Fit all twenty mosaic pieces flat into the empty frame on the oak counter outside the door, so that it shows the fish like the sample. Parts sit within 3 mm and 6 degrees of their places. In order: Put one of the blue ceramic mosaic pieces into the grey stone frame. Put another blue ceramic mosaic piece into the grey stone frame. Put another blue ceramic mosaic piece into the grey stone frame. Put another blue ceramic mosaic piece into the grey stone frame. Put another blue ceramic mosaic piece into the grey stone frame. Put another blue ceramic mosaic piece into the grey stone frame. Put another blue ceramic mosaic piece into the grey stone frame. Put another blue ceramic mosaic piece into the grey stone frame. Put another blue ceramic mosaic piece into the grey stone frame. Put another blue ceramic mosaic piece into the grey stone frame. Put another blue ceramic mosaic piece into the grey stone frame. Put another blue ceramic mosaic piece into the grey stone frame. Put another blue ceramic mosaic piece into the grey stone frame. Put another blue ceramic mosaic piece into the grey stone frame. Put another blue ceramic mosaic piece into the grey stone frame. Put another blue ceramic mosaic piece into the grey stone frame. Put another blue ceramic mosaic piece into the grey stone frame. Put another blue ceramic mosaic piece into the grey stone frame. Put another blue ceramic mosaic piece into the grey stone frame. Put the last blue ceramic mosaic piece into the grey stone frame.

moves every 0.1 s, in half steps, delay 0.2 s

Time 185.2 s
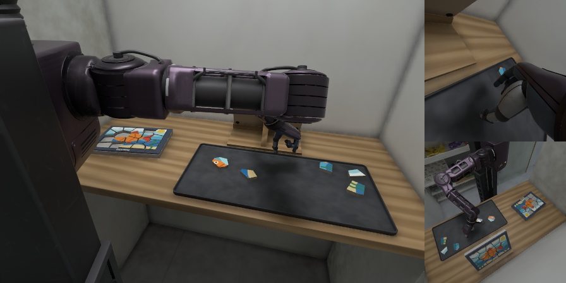C530 R560601420502600500599498513033t513508605i513570606m505536562r492534556l482533550e538531353

R612502425499548498500e499506498
R611506423500550497500
R606514427500548497500
R596524430499546498500
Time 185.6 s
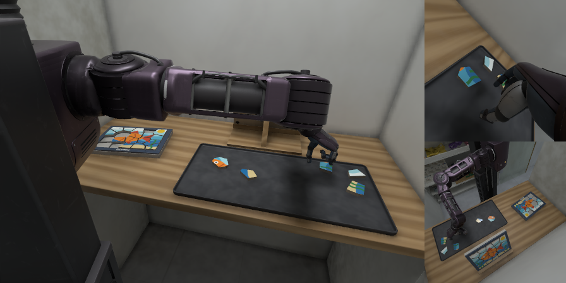C530 R587601403501600499597499476033t513508605i513570606m505536562r492534556l482533550e538532350

R574528446499536498500
R550528466500524497500
R524522485500514497500
R506510495
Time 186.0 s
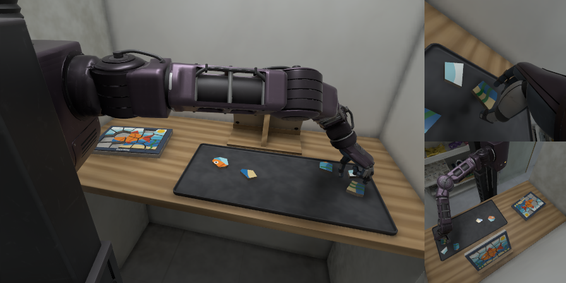C530 R605606390501600499586499449033t513508605i513570606m505536562r492534556l482533550e538532359

hold
hold
hold
hold
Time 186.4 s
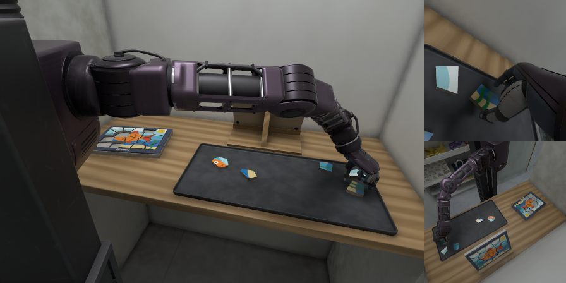C530 R607609389502600499584498445033t513508605i513570606m505536562r492534556l482533550e538533365

hold
R494496502
hold
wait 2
R496506498
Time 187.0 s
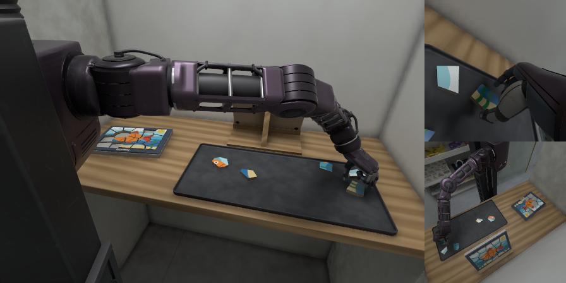C530 R606608389502600499584498445033t513508605i513570605m505536562r492534556l482533550e538533365

R497514497
R497518497
R497516500
R496510501
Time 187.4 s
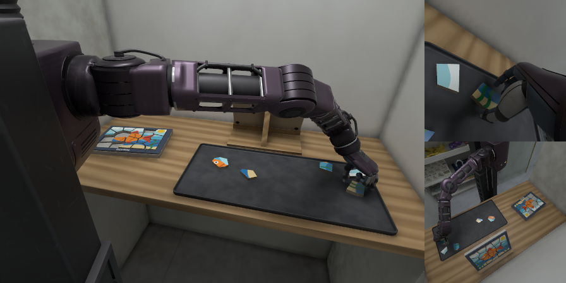C530 R607610389502600499584498445033t513508605i513570606m505536562r492534556l482533550e538533366

hold
hold
Rt500505500i500495500
hold
Rt500505500
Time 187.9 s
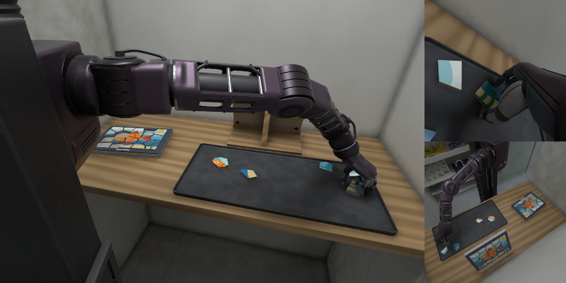C530 R607613389502600499584498445033t513508605i513570606m505536562r492534556l482533550e537534368

Rt500504500i500495500
Rt500504500i500495500
Rt500504500i500495500
Rt500503499i500497499
